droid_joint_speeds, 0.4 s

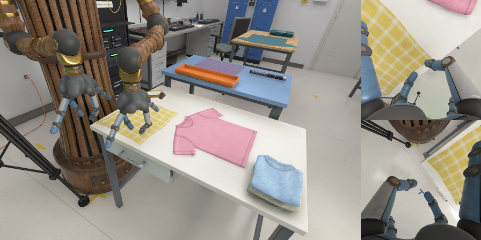R joints 1 -6 -20 111 -3 -105 -13, 463 -101 793, 0 -1 -100, 86 51 0, 34, tips 0 -27 179, 144 0 160, 0 27 179, -144 0 160. L joints 30 34 -82 82 34 -88 -109, 617 45 759, 0 0 -100, 92 38 0, 33, tips 0 27 179, 146 0 157, 0 -27 179, -146 0 157. Torso joints 478. Base. Camera 1191 -205 1231, -63 53 -57, 61 79 6

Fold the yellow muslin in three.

[-0.05, -0.03, -0.09, -0.10, -0.02, 0.13, 0.29, 0.83, 0.000, 0.000, 0.000, 0.000, 0.000, 0.000, 0.000, 0.000, 0.000, 0.000, 0.000, 0.000, -0.03, 0.00, 0.01, -0.05, 0.00, 0.04, 0.00, 0.83, 0.000, 0.000, 0.000, 0.000, 0.000, 0.000, 0.000, 0.000, 0.000, 0.000, 0.000, 0.000, 0.000, 0.000, 0.000, 0.000]
